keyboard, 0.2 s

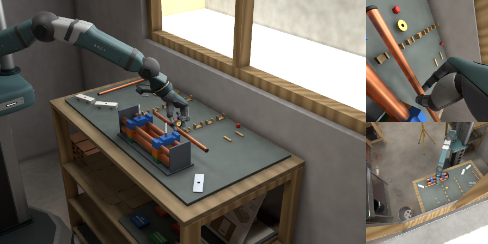R -17 751 1353, 9 87 -48, 80 22 56, 4, tips 16 32 124, 16 57 126, 7 44 67. Base. Camera 853, 0 47 88, 100 1 0

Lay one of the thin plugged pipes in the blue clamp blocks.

> a25 r32 w6 l1 x4 thumb -1 4 -1 index 0 -1 0 middle 0 0 -2
